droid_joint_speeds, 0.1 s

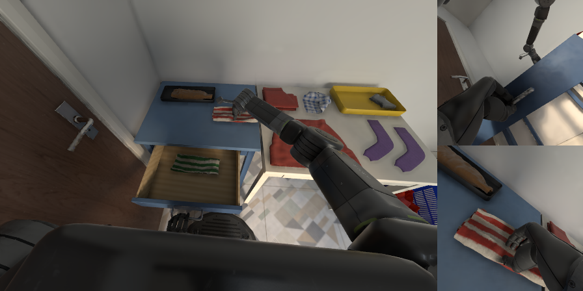R joints 65 6 -72 49 34 -55 51, 658 -30 792, 0 5 -100, 100 1 0, 20, tips 15 29 125, 21 64 125, 4 64 126, -13 65 122, -28 67 109. L joints -32 25 -50 82 -132 -82 139, 152 152 689, 89 1 -45, -45 1 -89, 0, tips 15 -41 124, 20 -50 126, 4 -46 123, -13 -50 122, -28 -54 108. Torso joints 297. Base. Head 5 55. Camera 81 7 1374, 54 5 -84, 9 -100 0

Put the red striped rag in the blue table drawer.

[-0.04, 0.02, -0.01, 0.03, -0.03, 0.02, 0.03, 0.79, 0.000, 0.000, 0.000, 0.000, 0.000, 0.000, 0.000, 0.000, 0.000, 0.000, 0.000, 0.000, 0.000, 0.000, 0.000, 0.00, 0.00, 0.00, 0.00, 0.00, 0.00, 0.00, 1.00, 0.000, 0.000, 0.000, 0.000, 0.000, 0.000, 0.000, 0.000, 0.000, 0.000, 0.000, 0.000, 0.000, 0.000, 0.000, 0.000, 0.000, 0.000, 0.00, 0.00, 0.00]
